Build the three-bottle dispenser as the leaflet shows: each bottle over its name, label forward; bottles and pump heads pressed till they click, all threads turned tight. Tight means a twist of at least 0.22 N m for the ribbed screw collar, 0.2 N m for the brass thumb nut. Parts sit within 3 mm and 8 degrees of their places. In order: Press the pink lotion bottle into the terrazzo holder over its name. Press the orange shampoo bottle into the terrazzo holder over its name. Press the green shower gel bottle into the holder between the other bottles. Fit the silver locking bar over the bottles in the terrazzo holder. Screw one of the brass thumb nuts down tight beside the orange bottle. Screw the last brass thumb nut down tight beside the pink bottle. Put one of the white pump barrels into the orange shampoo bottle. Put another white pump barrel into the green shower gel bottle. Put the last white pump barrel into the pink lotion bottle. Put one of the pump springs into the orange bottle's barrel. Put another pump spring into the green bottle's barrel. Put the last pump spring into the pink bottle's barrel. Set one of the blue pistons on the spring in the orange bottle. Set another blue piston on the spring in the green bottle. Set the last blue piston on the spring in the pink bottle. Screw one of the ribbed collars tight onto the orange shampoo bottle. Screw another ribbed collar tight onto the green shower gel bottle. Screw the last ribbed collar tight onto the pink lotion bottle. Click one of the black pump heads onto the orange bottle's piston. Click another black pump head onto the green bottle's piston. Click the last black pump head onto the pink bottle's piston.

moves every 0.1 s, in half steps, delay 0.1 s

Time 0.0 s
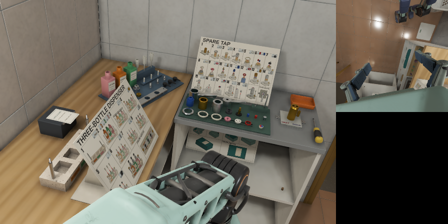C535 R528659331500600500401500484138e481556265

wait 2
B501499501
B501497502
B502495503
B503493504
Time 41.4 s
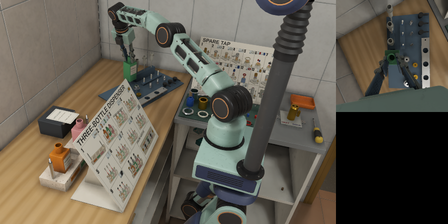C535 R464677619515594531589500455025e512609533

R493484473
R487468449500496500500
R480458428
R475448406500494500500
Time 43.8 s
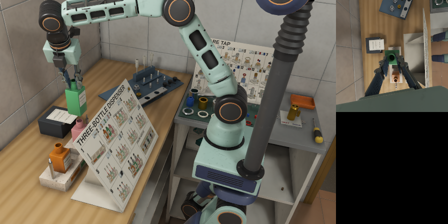C535 R427642480503594535600499495025e511569472

R483576429
R487598455498498501500
R493602473
R496588486
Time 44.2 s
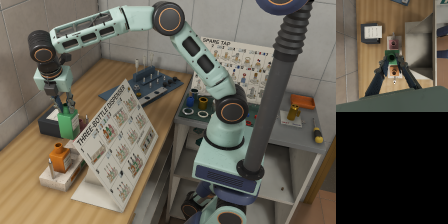C535 R424662469502594535600499496025e504574469

R499570494
R501550497
R502536499
R500522500
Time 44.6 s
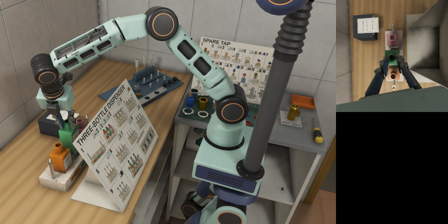C535 R424673468502594534600499496025e501577468

R500510500
R500504500
hold
hold
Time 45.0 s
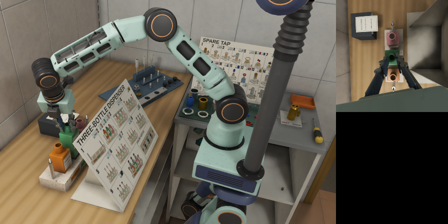C535 R424676468502594534600499497025e501578468

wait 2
R501502502
R503504501e501500506
R503506501e499502507
R500508500
R499512498
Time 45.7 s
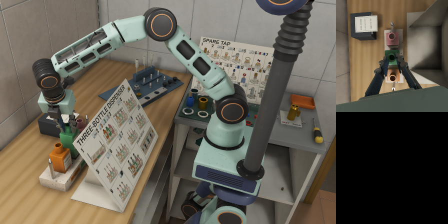C535 R424677468502594534600499497025e500578469

R500512500
hold
hold
hold
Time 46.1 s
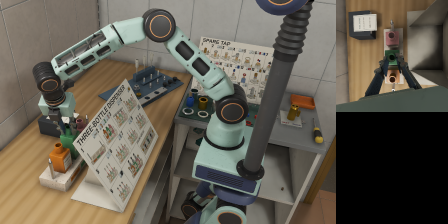C535 R424679468502594534600499496025e500579469

R499506498
R500512500
R500520500501500502500
R500524500
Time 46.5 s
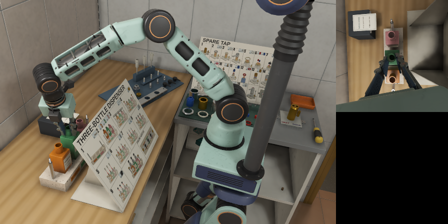C535 R424681468502594534600499496025e499579469

R500526500
R498524501
R500522500
R500524500
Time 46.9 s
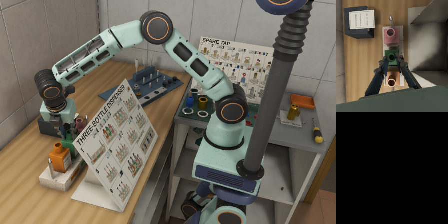C535 R424685468502594535600499496025e498581469

R500530500
R500534500
hold
hold
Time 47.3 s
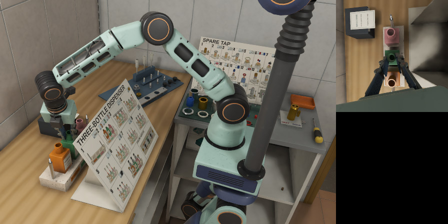C535 R424685468501593535600501497025e497581468

R501530502
R501524502
R501514502
R501504502
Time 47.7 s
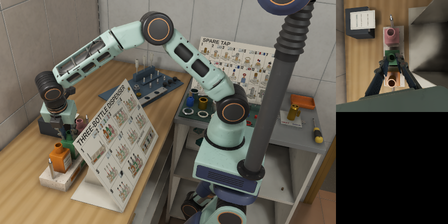C535 R424685468501593536600501497025e498581468

R500498500
R500494500
hold
hold
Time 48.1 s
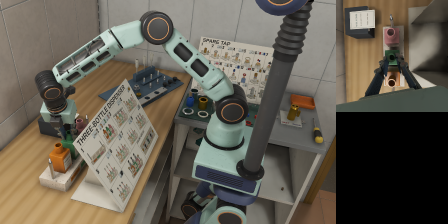C535 R424685468501594535600500497025e498580469

R500496500
R500498500499500498511
hold
R500500500
hold
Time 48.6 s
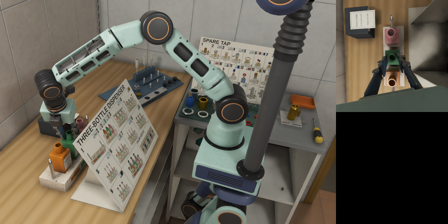C535 R424685468502594534600500497036e498580469

hold
hold
R500486500
R501472502
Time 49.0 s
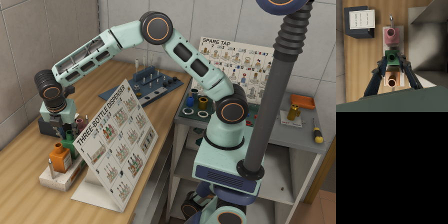C535 R424684468502594534600499497036e498580469

R502458514500502500500
R506452534498504501500
R511458567496508500500
R519472596494512501500
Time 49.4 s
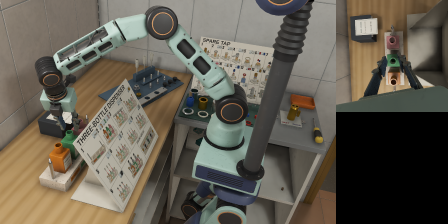C535 R425675473502594533600500495036e501577471

R525484615492514501500
R532490621492516501500
R537498621492518501500
R540504620492518501503
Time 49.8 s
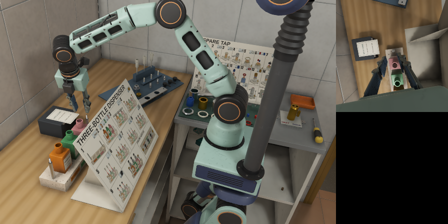C535 R432672501505596526598500482036e510571484

R543510621490518502500
R546514617490518502500
R548518619492518501500
R547520615493518503503
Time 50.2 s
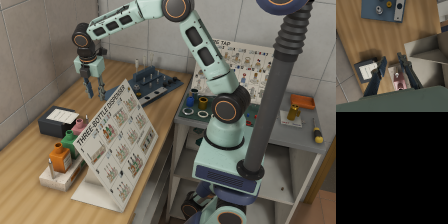C535 R441674524506598519595500470039e515571493

R548520617491518504500
R549520616491518504500
R552522617493520503500
R553522614493518503503
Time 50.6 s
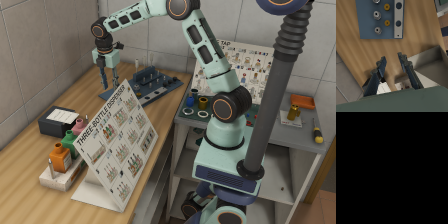C535 R452679550506599511590499457042e519573505

R558528610492518506500
R564534605492518506500e534528564
R576540592493516505500
R585546577495516504500
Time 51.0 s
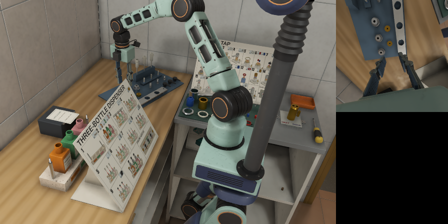C535 R465686573504600504583499445045e525579519

R588552554497512503500
R586554533497510503500
R572550515
R553544506499504503500
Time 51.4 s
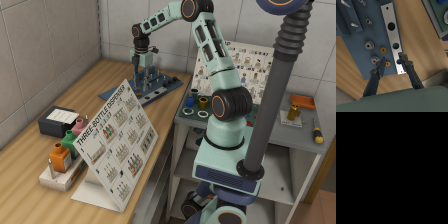C535 R484697584501600500578499438045e534582527

R532538499
R517532499
R506522499
R501512502
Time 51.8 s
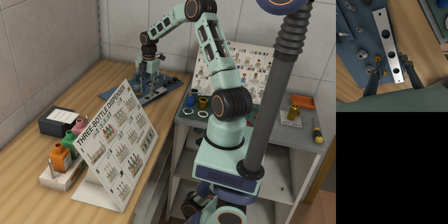C535 R490705584500600500577500437045e537583530

R500504500
hold
hold
hold
hold
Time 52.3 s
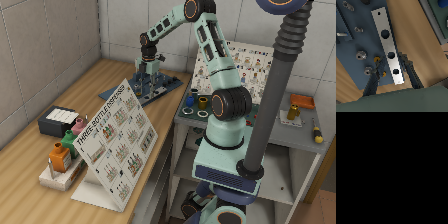C535 R490706584500600500577500437045e537584530

R500508500
R500518500
R499522503500502500500
R498522501
R498514501
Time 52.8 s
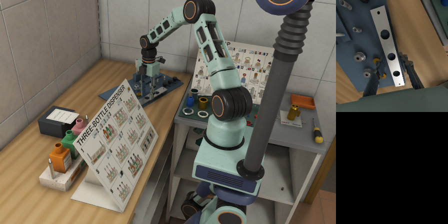C535 R490709584500600500577500436045e536585532

R500508500
hold
hold
R500500500500500500486
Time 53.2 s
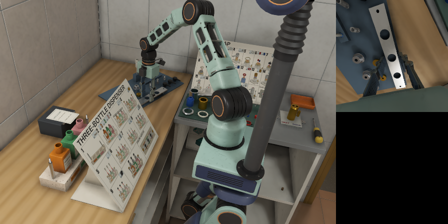C535 R490711584500600500577500436045e535586532

hold
hold
hold
hold
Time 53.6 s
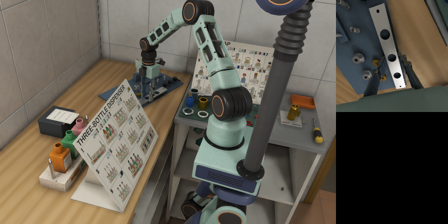C535 R490711584500600500577500436039e535586532

hold
R500498500499500498490
R500488500
R500478500500500500500
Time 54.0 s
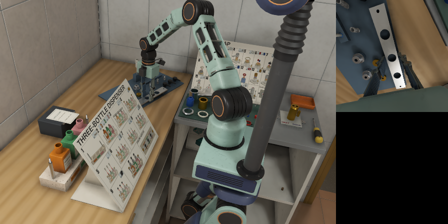C535 R490710584501600499577499436039e535586532

R500470500
R500468500
R498476501
R500486500
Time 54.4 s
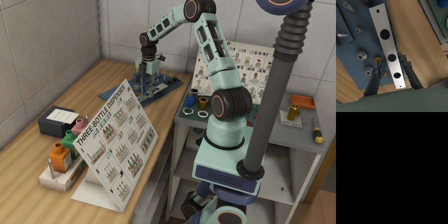C535 R490704584500600500577499436039e537583530

hold
hold
hold
R491492495
R481482486500498500500
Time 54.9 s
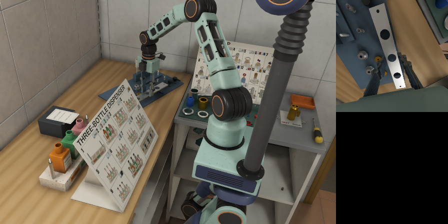C535 R490704584500600500577499436039e537583530

R466468471500496500500
R451456458500494500500
R437446444500494500500
R427444431500492500500
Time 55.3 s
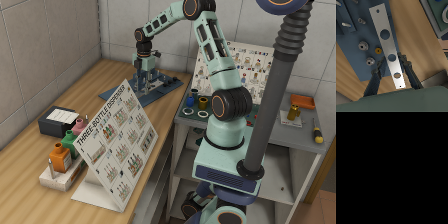C535 R482696577500600500579500439039e533578524

R423446422500490500500
R424450419499490498500
R425456417500490500500
R426460414500490500500
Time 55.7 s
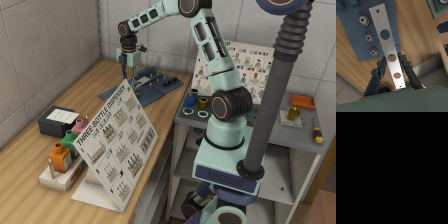C535 R467686562501600500582500443039e529575516

R428464409498490501500
R428468409498490501500
R428472407498488501500
R429474404500488500500
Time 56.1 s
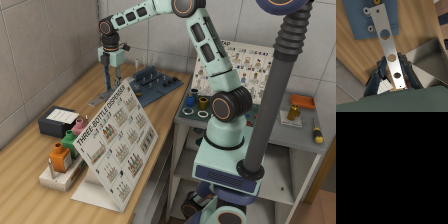C535 R451678543501600500586500450039e523572508

R430474406500488500500
R429474404498488501500
R431476403498488501500
R433478405501490502500
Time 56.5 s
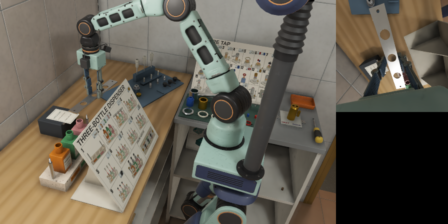C535 R435672522501600500591499458039e515574501

R438478400501490502500
R446482393500488500500
R461490388498488501500
R476496387498490501500
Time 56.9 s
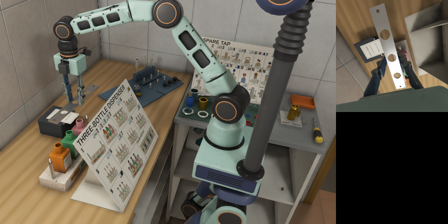C535 R420667497501600500594499467039e505578490

R497506397501492502500
R515516409501492502500
R525522431
R524524455497498499500
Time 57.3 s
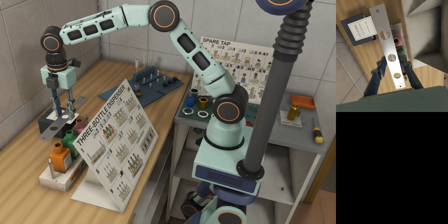C535 R421670475500600501596501473039e505575483

R517526473
R509524485
R503518497
R500510500
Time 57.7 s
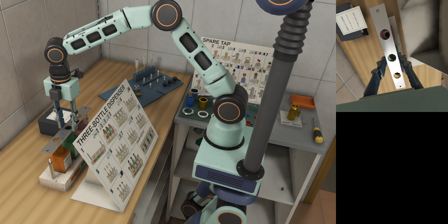C535 R424675470500600500596500473039e505575482

R501504502
hold
hold
hold
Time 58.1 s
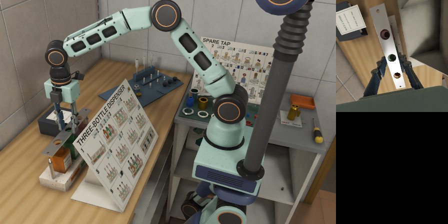C535 R424676470500600500596500473039e505575482

hold
R501500497
R503504497501500502500
R504508498
R500510500
R500516500
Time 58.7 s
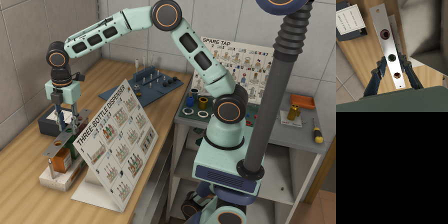C535 R424677470500600501596501473039e505575482

R500520500
R500516500
R500510500
hold
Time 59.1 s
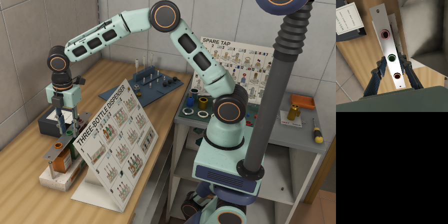C535 R424681470500600500596500473039e504576482

R500502500
R500500500
hold
hold
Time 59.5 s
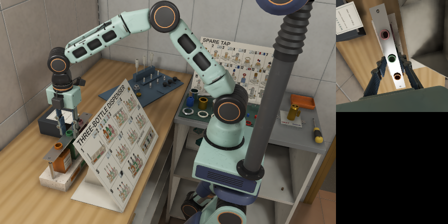C535 R424682470500600500596500473039e504576482

R500506500
R500514500
R500516500
R500514500500498500511
R502510499
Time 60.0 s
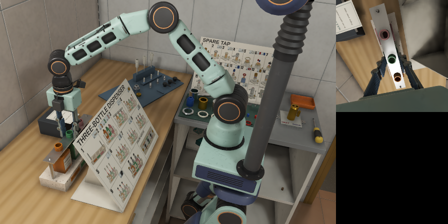C535 R424684470500600500596500473039e503577483

R500504500500500500500
hold
hold
hold
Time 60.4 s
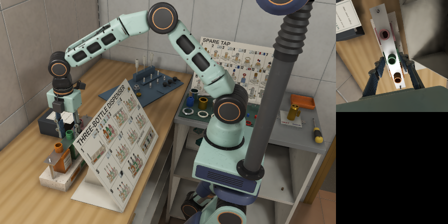C535 R424685470500600500597500474050e503577483

R501488502
R500472504
R500454520500498500500
R498444542500494500500
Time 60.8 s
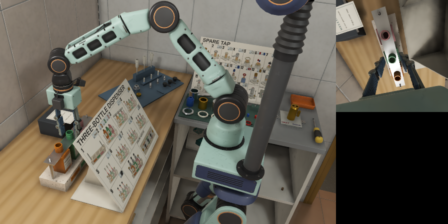C535 R424680471500600501597500474050e505576483

R501452574500488500500
R503468599500482500500
R512484615500478500500
R522494619500478500497
